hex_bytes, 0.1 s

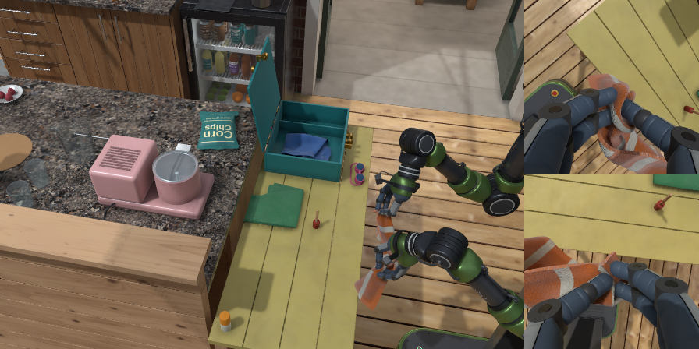R 352 1165 991, -31 95 6, 0 -6 100, 0, tips 0 -8 144, 12 7 147, -12 8 146. L 317 1167 774, -30 95 5, -52 -21 83, 0, tips 0 15 144, 12 -2 146, -12 -1 146. Base. Camera 1472, 0 72 70, 100 1 0

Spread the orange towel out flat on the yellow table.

800800800800800800FFF800800800800800800800800800800800800800800800FFF800800800800800800800800800800800800
